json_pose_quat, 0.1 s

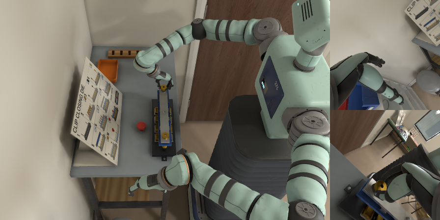R 426 -273 146, 0 0 -100, -100 -1 0, 21, tips 14 21 104, 20 55 106, 5 54 105. L 498 321 323, 0 0 -100, -100 0 0, 81, tips 13 10 103, 18 -89 104, 3 -90 105. Base. Camera 504 681 1195, -6 -61 -79, -100 3 5
{"right": {"position": [0.426, -0.273, 0.146], "rotation": [0.002, -0.709, 0.705, 0.001], "gripper": 0.021, "thumb": [0.014, 0.021, 0.104], "index": [0.020, 0.055, 0.106], "middle": [0.005, 0.054, 0.105]}, "left": {"position": [0.498, 0.321, 0.323], "rotation": [0.001, 0.707, -0.707, -0.001], "gripper": 0.081, "thumb": [0.013, 0.010, 0.103], "index": [0.018, -0.089, 0.104], "middle": [0.003, -0.090, 0.105]}, "base": [0.000, 0.000, 0.000]}

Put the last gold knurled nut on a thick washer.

{"right": {"position": [0.425, -0.273, 0.142], "gripper": 0.006, "thumb": [0.015, 0.041, 0.097], "index": [0.018, 0.041, 0.101], "middle": [0.005, 0.048, 0.103]}}
